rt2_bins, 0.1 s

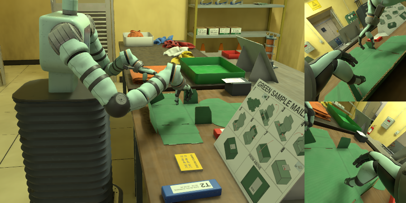R 522 -78 88, -5 23 -97, 82 57 9, 45, tips 13 11 105, 18 67 105, 4 69 105. L 399 44 115, 22 -33 -92, -94 18 -29, 42, tips 13 -12 104, 18 -66 106, 4 -66 105. Base. Camera 298 -1348 564, 6 93 -35, 100 -7 0

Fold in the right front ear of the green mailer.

0 125 121 132 140 133 111 140 127 119 130 128 134 129 128 131 129 122 122 125 118 136 146 138 128 124 128 128 130 128 128 130 128 128 128 128
